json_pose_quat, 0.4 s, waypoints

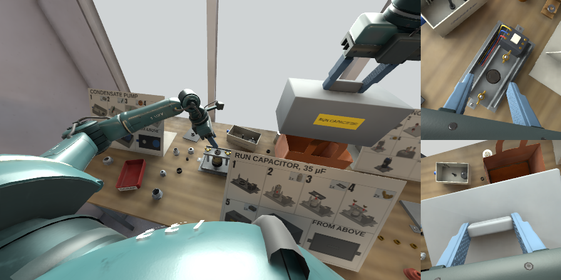R 511 -144 1288, 30 4 -95, 12 -99 -1, 59. L 511 167 1004, 19 -37 -91, -89 -46 0, 50. Base. Head 21 44. Camera 106 29 1419, 67 26 -69, 36 -93 0
{"right": {"position": [0.511, -0.144, 1.288], "rotation": [0.013, -0.986, -0.061, -0.152], "gripper": 0.059}, "left": {"position": [0.511, 0.167, 1.004], "rotation": [0.109, 0.834, -0.510, 0.181], "gripper": 0.050}, "base": [0.000, 0.000, 0.000], "head": [0.365, 0.768]}

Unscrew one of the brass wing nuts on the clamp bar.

{"right": {"position": [0.511, -0.169, 1.294], "rotation": [0.012, -0.987, -0.060, -0.152], "gripper": 0.050}}
